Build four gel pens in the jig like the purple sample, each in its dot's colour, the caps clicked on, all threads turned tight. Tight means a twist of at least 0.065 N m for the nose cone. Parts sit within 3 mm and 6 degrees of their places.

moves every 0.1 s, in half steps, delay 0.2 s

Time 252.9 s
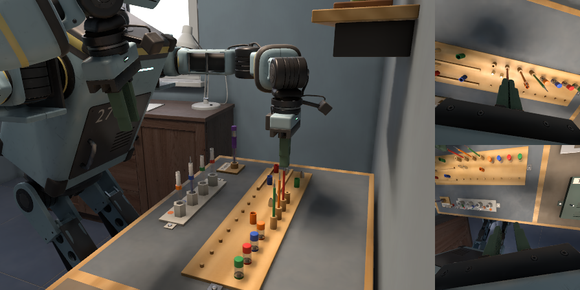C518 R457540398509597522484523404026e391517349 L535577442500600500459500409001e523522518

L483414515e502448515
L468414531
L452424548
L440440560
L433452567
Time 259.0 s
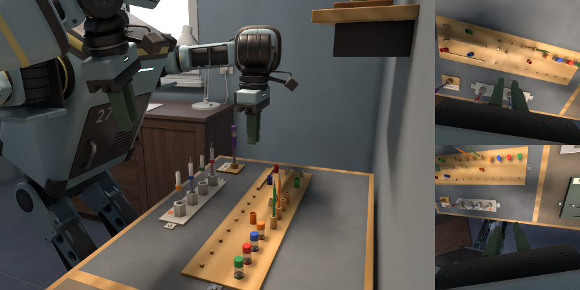C518 R457540398509597522484523404026e391517349 L519566447499600501459501409016e524516524

L536534455
L520532476
L510520489
hold
hold
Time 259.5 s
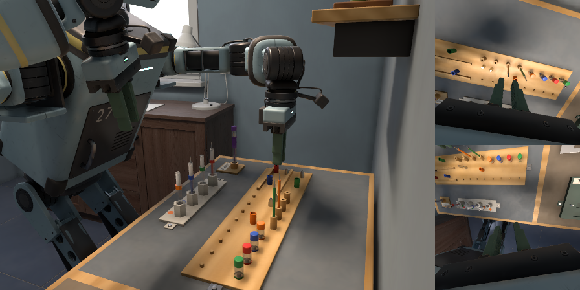C518 R457540398509597522484523404026e391517349 L530574432499600501459500409016e518520508

hold
L500510500
L498518501
L498522501
L500522500
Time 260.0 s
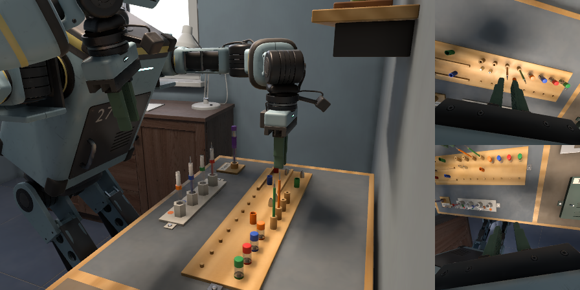C518 R457540398510597522484523404026e391517349 L531575432500600500459500409016e518520507

L500518500
L500512500
hold
hold
L499500498500500500484
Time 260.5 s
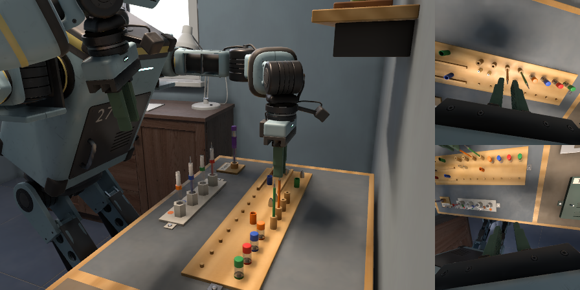C518 R457540398510597522484523404026e391517349 L531580432500600500459500409016e518523508

hold
hold
hold
hold
hold
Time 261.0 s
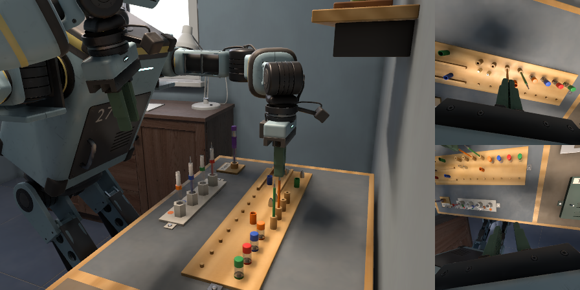C518 R457540398510597522484523404026e391517349 L531580432500600500459500409001e518523507

L500480500
L500456500
L500436500
L496424500e498454501
L479416504
